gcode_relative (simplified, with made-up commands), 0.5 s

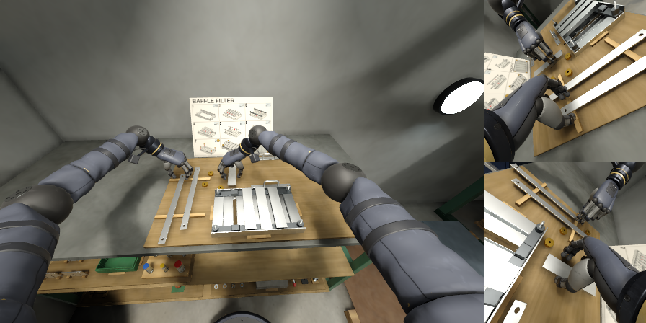R 631 43 893, 0 0 -100, 0 100 0, 45, tips 15 17 124, 24 77 125, 6 77 125, -10 40 66, -22 39 60. L 625 264 899, 0 0 -100, -4 100 0, 39, tips 15 -20 125, 24 -74 126, 6 -74 126, -10 -40 66, -21 -39 60. Base. Camera 135 0 1401, 76 0 -65, -1 -100 0

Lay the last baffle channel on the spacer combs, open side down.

T1 G91 G1 X-0.4 Y-0.3 Z-12.0 A0.0 B0.0 C0.0 S45.3
T2 G91 G1 X0.0 Y0.0 Z0.0 A0.0 B0.0 C0.0 S39.3
